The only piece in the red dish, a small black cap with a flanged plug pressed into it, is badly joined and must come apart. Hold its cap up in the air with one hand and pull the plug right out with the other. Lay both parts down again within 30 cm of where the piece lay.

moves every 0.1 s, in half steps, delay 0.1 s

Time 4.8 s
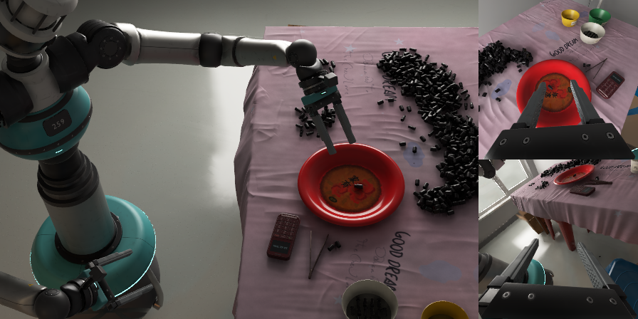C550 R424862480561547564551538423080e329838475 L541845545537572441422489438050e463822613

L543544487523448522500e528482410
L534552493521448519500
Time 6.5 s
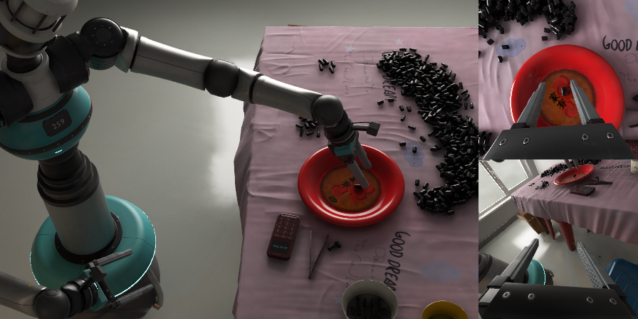C550 R424862480561547564552538423080e329838475 L555868542541591491479500402050e471815580

L493510484501502499472
L493520487
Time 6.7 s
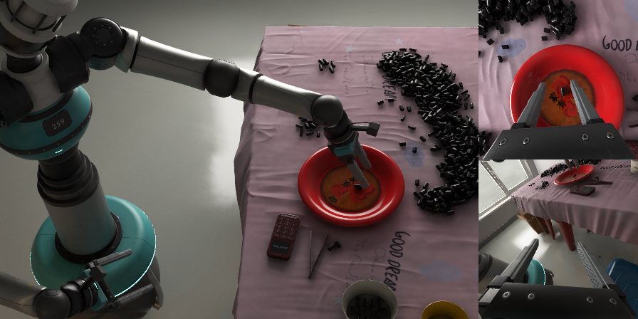C550 R424862480561547564552538423080e329838475 L554868542541591491479500402048e470815580

L496524493500502500480
L496526498
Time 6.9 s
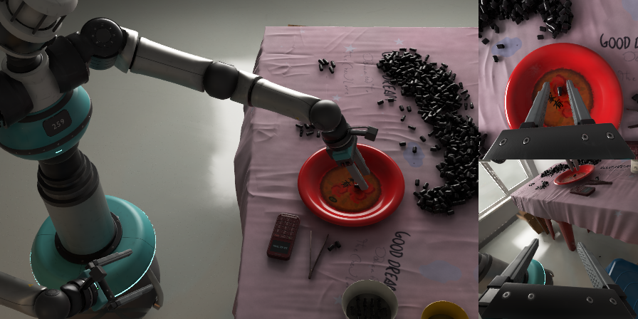C550 R424862480561547564552538423080e329838475 L553870540541591491478501402030e470816579

L497522500
L497514500
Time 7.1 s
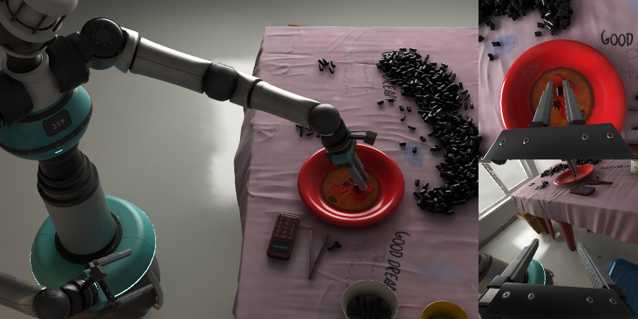C550 R424862480561547564552538423080e329838475 L553874540541591491478501403019e470818579

L500506500
L501502499
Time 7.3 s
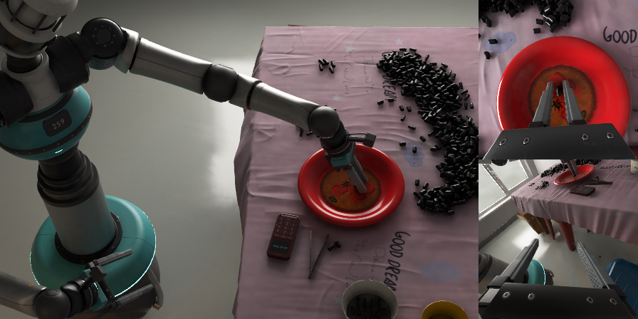C550 R424862480561547564552538423080e329838475 L553875540541591491478501403019e469818579

hold
L500500500
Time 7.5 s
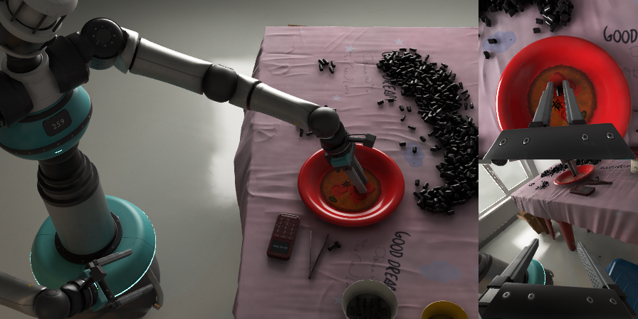C550 R424862480561547564552538423080e329838475 L553875540541591491478500403019e469818579

L499500501500500500481
hold
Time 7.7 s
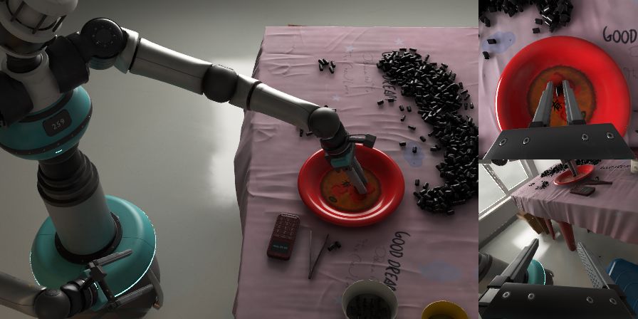C550 R424862480561547564552538423080e329838475 L553875540541591491477500403019e469818579

hold
hold
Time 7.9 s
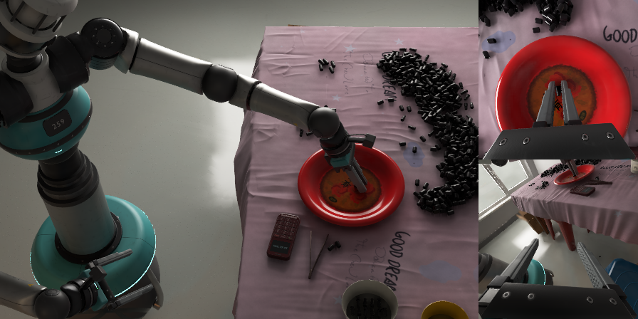C550 R424862480561547564552538423080e329838475 L553875540541591491477500403010e469818579

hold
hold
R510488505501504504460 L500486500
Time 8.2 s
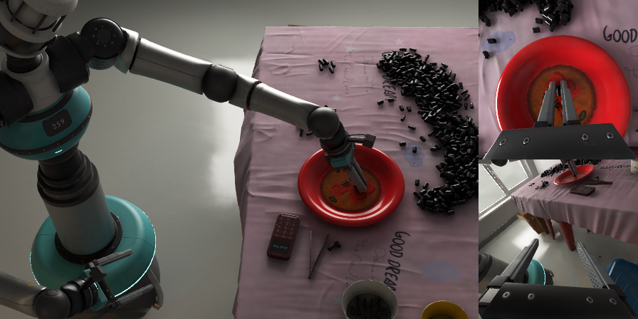C550 R424862480561547564552538423080e329838475 L553875540541591491477500403010e469818579

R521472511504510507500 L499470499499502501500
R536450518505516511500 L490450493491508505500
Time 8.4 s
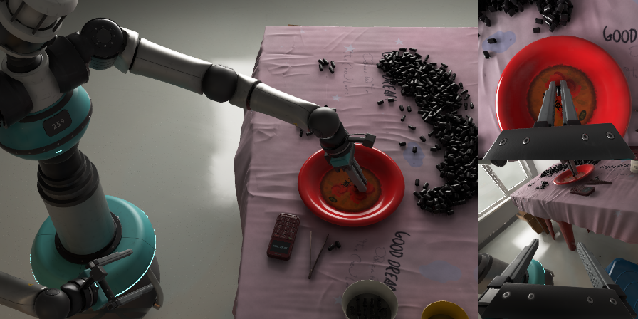C550 R425861480561548564550539423079e329838474 L553874540541591491477500403010e469818579

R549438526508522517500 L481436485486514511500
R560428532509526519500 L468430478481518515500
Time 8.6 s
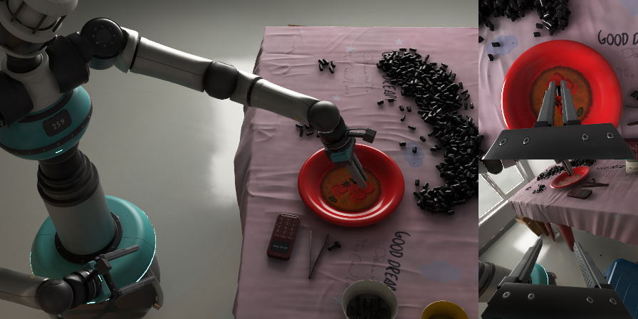C550 R428856482562549561544543421061e330837473 L552869539540591488475498403010e470817581

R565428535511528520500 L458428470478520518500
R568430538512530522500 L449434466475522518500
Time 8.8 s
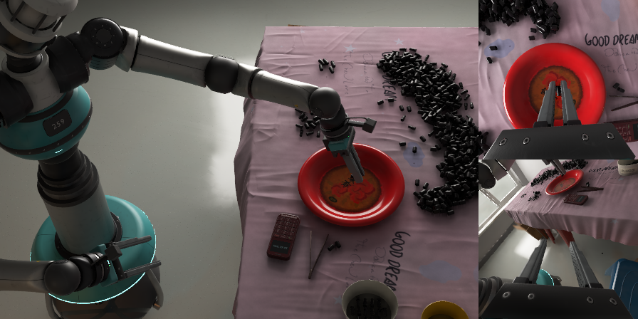C550 R435849485564551557534548419043e334835471 L549861537534592479469490405010e471815584

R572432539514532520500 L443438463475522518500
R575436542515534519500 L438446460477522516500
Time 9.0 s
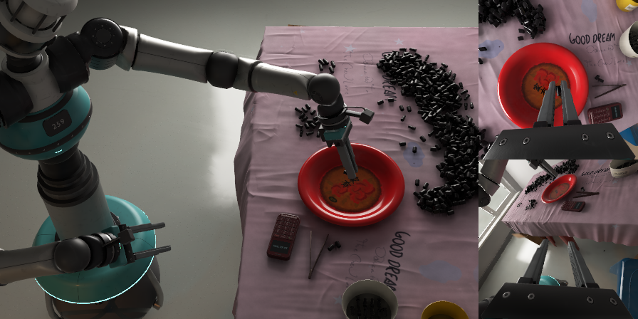C550 R442841490565554552521554418040e340832470 L543854533526591469463479409011e471814587

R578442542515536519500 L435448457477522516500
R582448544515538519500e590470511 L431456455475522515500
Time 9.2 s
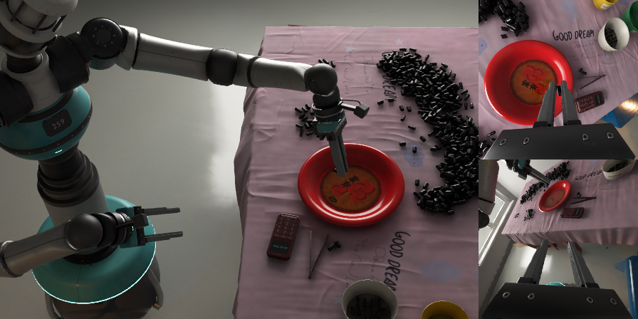C550 R450834494567557547507559419040e348828469 L537848529518590459457470415011e472814588

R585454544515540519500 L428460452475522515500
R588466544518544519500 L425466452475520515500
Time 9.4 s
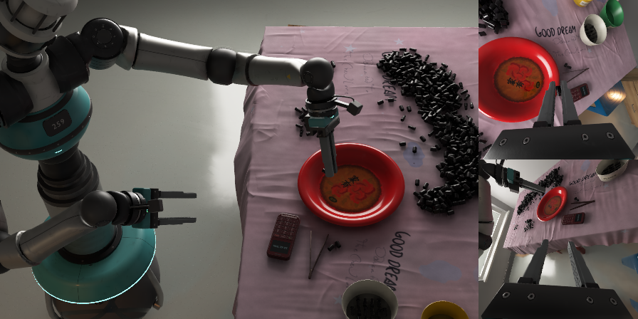C550 R459828499569559541492563423040e358825470 L529843524509586450452460422010e471815590

R591478541519546518500 L424470451474520516500
R591494538519548515500 L425478452473522515500e487530495
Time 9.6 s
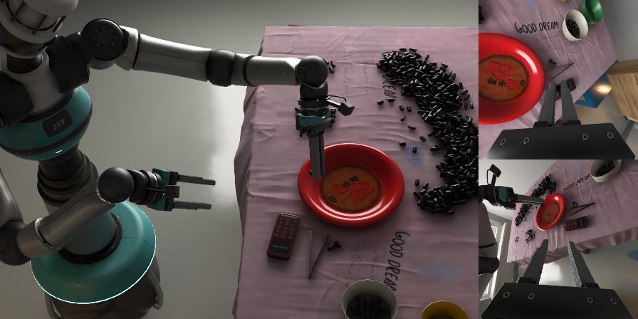C550 R468824504571562534475566429040e368821473 L521839520501582442449450430010e470817590

R587508534519548512500 L428484455473522515500e485534492
R567520525517536509500 L440492463477518511500e485532492
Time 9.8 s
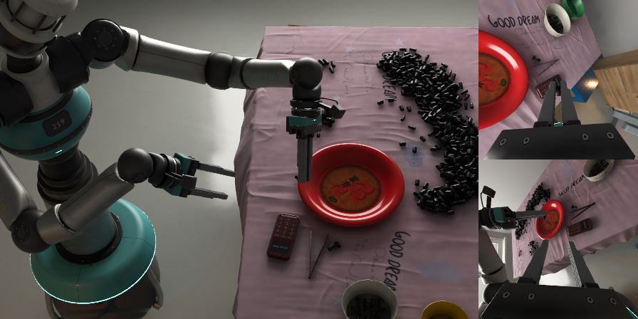C550 R478823508572565526460569439040e378817478 L513836515491575435447441439010e469820590

R546526514510522505500 L456496473483514508500
R527520505504512502500 L472498482489508505500
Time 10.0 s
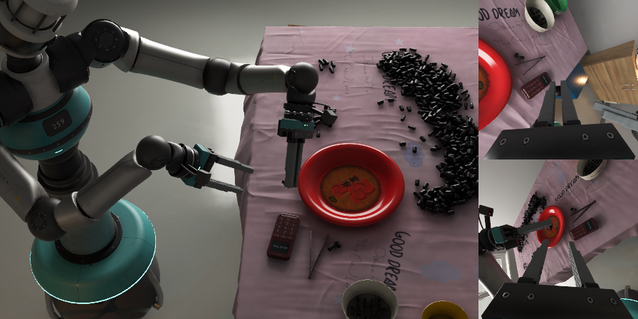C550 R487826512573566519448571452040e385816485 L505835510482567428446432450010e467825589

R513512502 L487500493494504503500
hold
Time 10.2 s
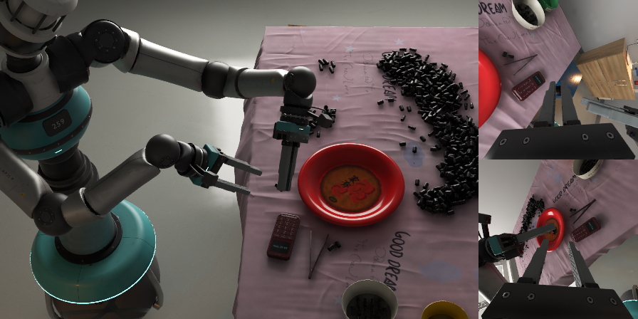C550 R489827512573566517446571454040e386816486 L503835509480565427446430453010e467825589

hold
hold
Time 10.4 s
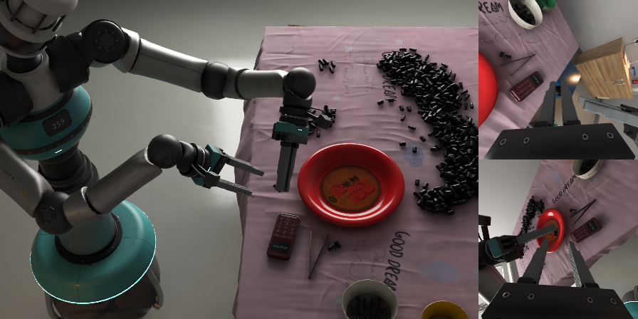C550 R490828512573566517446571454040e386816486 L502835508479564426446429455010e466826589

R500500500
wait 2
R507504507500498500491
R515510513499498501482
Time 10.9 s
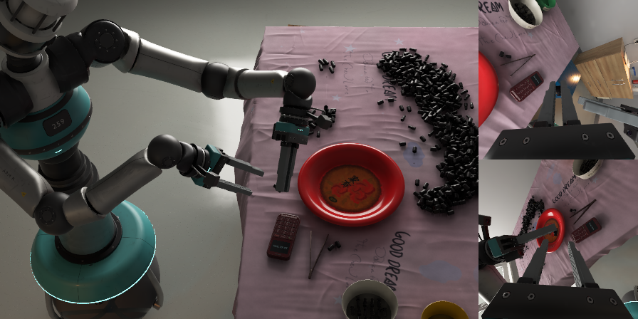C550 R490828512573566517447571454040e387816486 L502835508479564426446430454010e466825589

R522516515499498501500
R525518515500496500488
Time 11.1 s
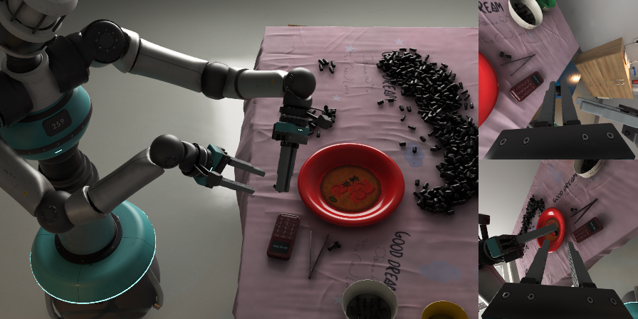C550 R491829513573567517447570453030e388816487 L502835508479564426446430454010e466825589

R527522511
R525522509
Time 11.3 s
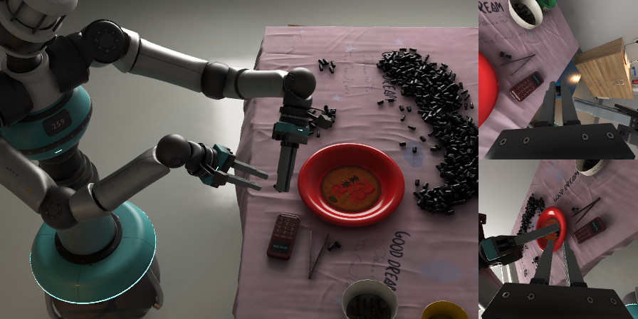C550 R494831515572567518447570453018e389816489 L502835508479564426446430454010e466825589

R522518506
R517514503
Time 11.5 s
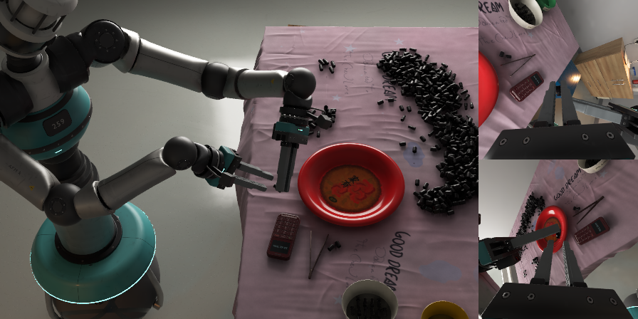C550 R497833516572567519447570452018e391816492 L502835508479564426446430454010e466825589

R511510500
R506504500
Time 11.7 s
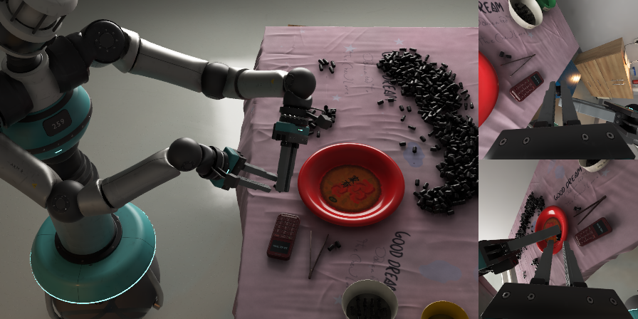C550 R499835516572567519447570452018e392815493 L502835508479564426446430454010e466825589

hold
R500500500
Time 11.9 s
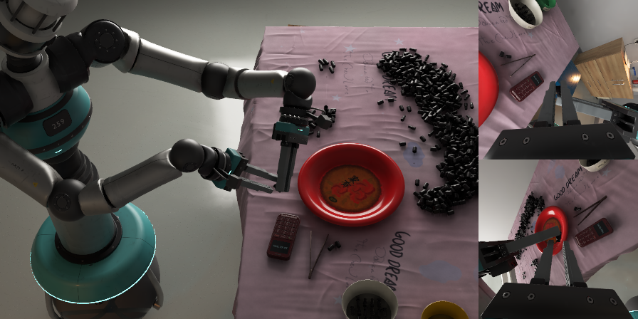C550 R500835516572567519447570452018e392815494 L502835508479564426446430454010e466825589

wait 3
R501500499
R503500497499500501482
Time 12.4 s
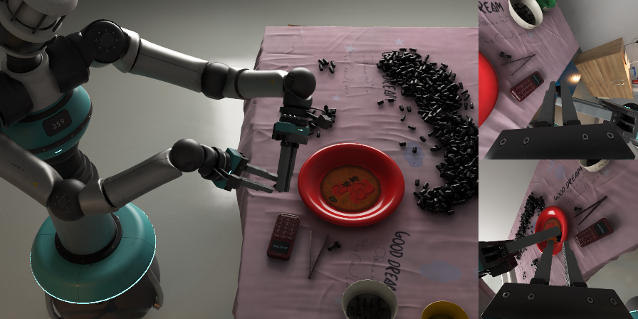C550 R500835516572567519447570452018e392815494 L502835508479564426446430454010e466825589

hold
hold
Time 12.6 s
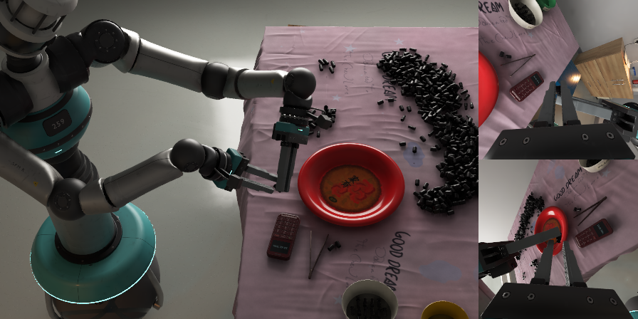C550 R500835516572567518447570452013e393815494 L502835508479564426446430454010e466825589

hold
R499500501
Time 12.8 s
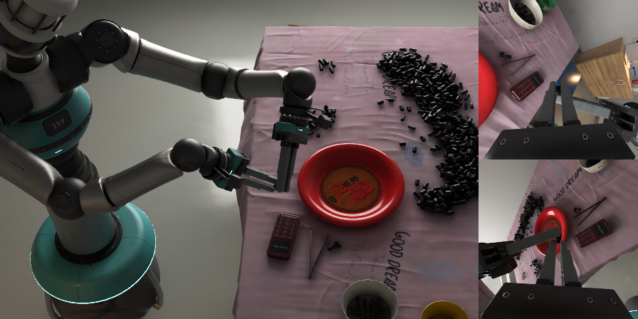C550 R500835516572567518447570452008e393815494 L502835508479564426446430454010e466825589

R496500504
R494500508
